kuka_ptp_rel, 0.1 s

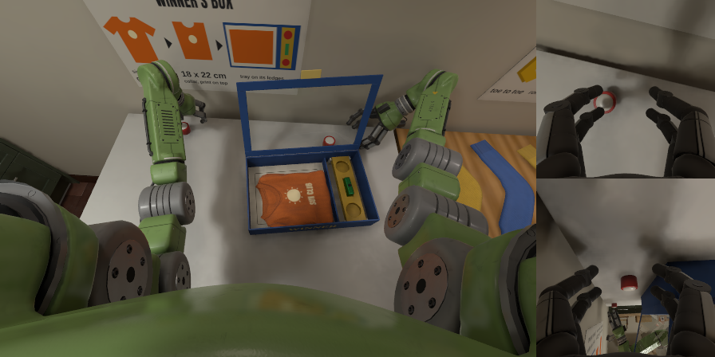R joints 23 50 8 33 156 146 -83, 600 -276 44, -12 63 -77, -99 -15 3, 75, tips 18 -45 146, 18 45 146, -18 46 147, -18 -46 146. L joints 13 -1 60 54 144 112 -128, 618 320 67, 36 8 -93, 20 -98 0, 64, tips 18 40 147, 18 -40 146, -18 -40 147, -18 40 147. Torso joints 649. Base. Camera 96 4 674, 44 3 -90, 7 -100 0

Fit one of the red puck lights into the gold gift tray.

R: PTP_REL {A1 -0.84, A2 -1.48, A3 0.84, A4 1.47, A5 0.13, A6 0.38, A7 0.95}
L: GRIP(64.6)
